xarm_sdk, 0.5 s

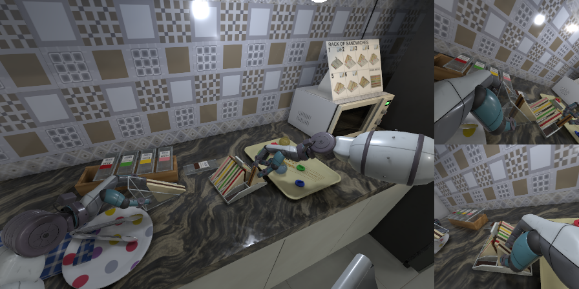R 514 -485 100, 9 71 -70, 99 -14 -1, 5, tips 22 41 153, 24 77 155, 9 56 79. L 621 -69 142, -20 -85 -50, -98 22 1, 51, tips 22 -22 153, 30 -94 154, 6 -94 154. Base. Head -34 35. Camera 175 -49 597, 68 -46 -57, -56 -83 0
right.set_servo_cartesian([514.1, -484.9, 100.4, -178.9, -45.5, 81.0])
right.set_gripper_position(36)
right.move_thumb(22.0, 41.1, 153.0)
right.move_index(23.6, 76.9, 154.9)
right.move_middle(9.0, 56.1, 78.7)
left.set_servo_cartesian([621.1, -68.5, 141.9, 178.4, -60.2, -101.4])
left.set_gripper_position(367)
left.move_thumb(22.2, -21.9, 153.2)
left.move_index(30.3, -93.6, 154.4)
left.move_middle(5.9, -93.7, 154.5)
base.move(0.0, 0.0, 0.0)
head.move(-34.3, 34.8)

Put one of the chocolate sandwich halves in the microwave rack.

right.set_servo_cartesian([514.9, -480.1, 95.6, -179.7, -40.0, 81.7])
right.set_gripper_position(0)
right.move_thumb(23.2, 47.7, 151.2)
right.move_index(24.4, 71.3, 152.8)
right.move_middle(9.0, 56.2, 78.8)
left.set_servo_cartesian([621.1, -68.6, 142.1, 178.6, -60.4, -101.6])
left.set_gripper_position(261)
left.move_thumb(25.0, -60.8, 142.2)
left.move_index(29.7, -68.3, 148.4)
left.move_middle(6.0, -79.8, 150.3)
base.move(-0.1, 0.0, 0.0)
